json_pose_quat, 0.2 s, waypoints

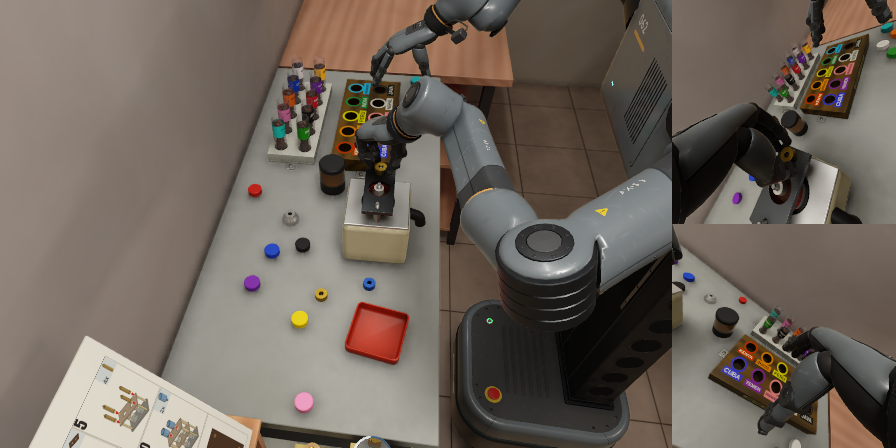R 489 -260 997, 1 0 -100, 100 -1 1, 96, tips 17 -13 122, 29 106 123, 6 107 125, -18 107 121. L 509 0 980, -1 1 -100, -80 60 2, 24, tips 16 -26 123, 25 -66 124, 6 -66 124, -13 -41 59. Base. Camera 472 717 1642, 12 -64 -76, -99 -16 -2
{"right": {"position": [0.489, -0.260, 0.997], "rotation": [0.002, 0.710, 0.704, 0.002], "gripper": 0.096, "thumb": [0.017, -0.013, 0.122], "index": [0.029, 0.106, 0.123], "middle": [0.006, 0.107, 0.125], "ring": [-0.018, 0.107, 0.121]}, "left": {"position": [0.509, 0.000, 0.980], "rotation": [0.003, 0.449, -0.894, -0.009], "gripper": 0.024, "thumb": [0.016, -0.026, 0.123], "index": [0.025, -0.066, 0.124], "middle": [0.006, -0.066, 0.124], "ring": [-0.013, -0.041, 0.059]}, "base": [0.000, 0.000, 0.000]}

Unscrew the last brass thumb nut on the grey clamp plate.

{"right": {"position": [0.489, -0.261, 0.996]}, "left": {"position": [0.510, 0.000, 0.981], "rotation": [0.004, 0.270, -0.963, -0.007], "index": [0.025, -0.068, 0.124], "middle": [0.006, -0.067, 0.124], "ring": [-0.013, -0.040, 0.065]}, "base": [0.000, 0.000, -0.001]}
